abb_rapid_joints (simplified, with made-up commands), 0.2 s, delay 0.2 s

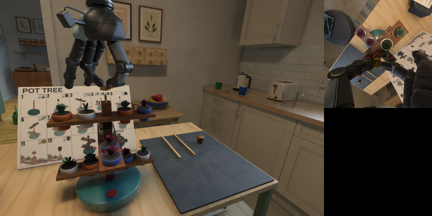R joints -21 31 0 90 1 61 -5, 709 252 322, 0 0 -100, 90 43 0, 16, tips 0 -23 158, 30 100 174, 0 16 160, -30 100 174. Torso joints 615. Camera 285 389 399, 75 -59 -29, -60 -80 5
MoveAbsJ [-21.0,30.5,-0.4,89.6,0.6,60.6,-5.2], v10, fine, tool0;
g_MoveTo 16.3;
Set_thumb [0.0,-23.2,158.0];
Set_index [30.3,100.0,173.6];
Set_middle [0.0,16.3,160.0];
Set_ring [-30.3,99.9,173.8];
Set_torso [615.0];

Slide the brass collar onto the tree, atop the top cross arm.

MoveAbsJ [-20.9,30.5,-0.4,90.0,0.7,60.0,-5.3], v10, fine, tool0;
g_MoveTo 1.3;
Set_thumb [0.0,-19.7,156.4];
Set_index [30.3,100.1,173.8];
Set_middle [0.0,11.3,157.6];
Set_ring [-30.3,99.7,173.9];
